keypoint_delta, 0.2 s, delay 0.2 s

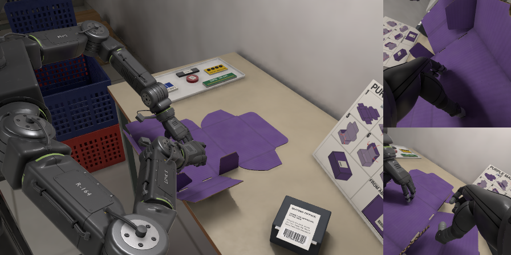R -24 669 725, -1 94 35, 77 -22 60, 29, tips 13 11 91, 13 68 91, 5 37 63, -8 33 56, -18 33 50. L -74 782 905, 2 100 -1, -73 2 68, 81, tips 13 11 103, 18 -89 104, 3 -89 105, -11 -90 102, -24 -88 86. Base. Camera 802, -2 60 80, 100 3 0

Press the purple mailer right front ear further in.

R504566497509498511511501492t500500500m500500500r500500500l500500500 L500500500t500500500i500500500m500500500 B500500500
